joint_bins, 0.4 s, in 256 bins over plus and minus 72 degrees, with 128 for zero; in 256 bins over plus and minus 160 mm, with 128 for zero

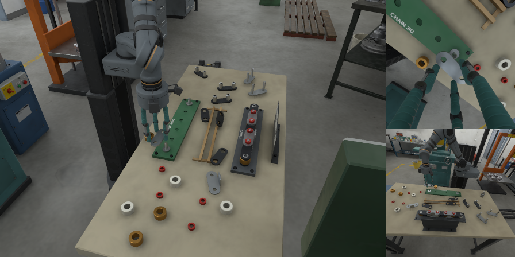R joints 36 30 29 110 -13 49 17, 323 -409 940, -1 1 -100, 100 -10 -1, 52. Torso joints 775. Base. Camera 652 -1127 1581, -21 76 -62, 97 26 -1

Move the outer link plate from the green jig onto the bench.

145 120 156 96 128 133 108 88 128 128 128 128
